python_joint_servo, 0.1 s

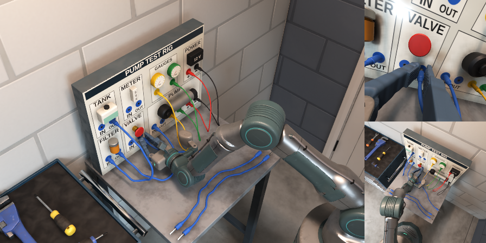R joints -27 49 104 31 -63 164, 757 246 963, 100 0 -7, 0 -100 4, 13. Torso joints 134. Base. Camera -77 804 2057, 53 -47 -71, -67 -75 0
arm.servo_j([-0.473, 0.851, 1.822, 0.537, -1.091, 2.865])
arm.gripper.move(0.013)
torso.move(0.134)
base.move(0.000, 0.000, 0.000)

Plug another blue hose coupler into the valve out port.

arm.servo_j([-0.466, 0.861, 1.788, 0.539, -1.068, 2.851])
arm.gripper.move(0.000)
